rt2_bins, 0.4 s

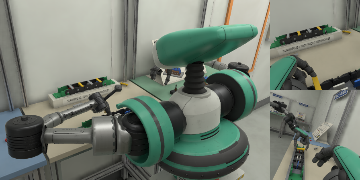R 487 -257 1027, -26 54 -80, 28 83 47, 69, tips 15 5 125, 23 89 125, 6 89 126, -10 40 66, -22 39 59. L 470 76 946, 12 -49 -86, -99 1 -14, 32, tips 15 -15 124, 15 -79 125, 7 -45 63, -10 -43 56, -22 -42 51. Base. Camera -386 555 1562, 72 -53 -45, -58 -81 4

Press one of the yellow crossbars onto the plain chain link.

0 128 128 128 128 128 128 71 128 128 128 128 128 128 128 128 128 128 128 128 128 128 128 127 128 121 125 130 126 209 128 128 128 128 128 128 128 128 128 128 128 128 128 128 128 128 128 128
